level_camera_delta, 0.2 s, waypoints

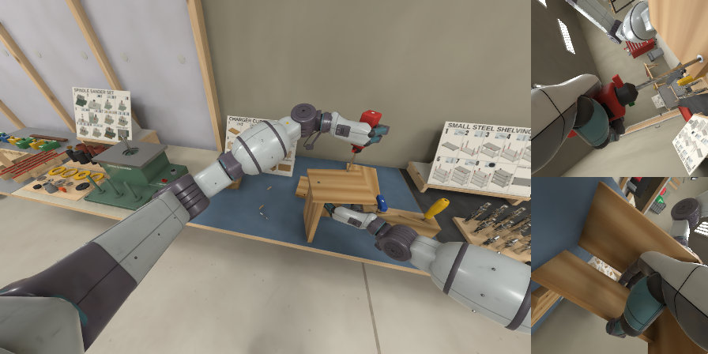R 285 517 494, -1 -1 100, -100 1 -1, 73, tips 20 11 153, 29 104 155, 6 105 155. L 372 259 525, 94 4 33, -33 13 93, 0, tips 13 -56 141, 27 -38 131, 8 -44 97. Base. Head 13 41. Camera 1441, 0 66 76, 100 0 0

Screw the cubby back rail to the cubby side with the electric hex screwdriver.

R498500499500497500485t503543492i500471496m500484497 L496473498501505499500t504481492i499504497m501505495 B500500500
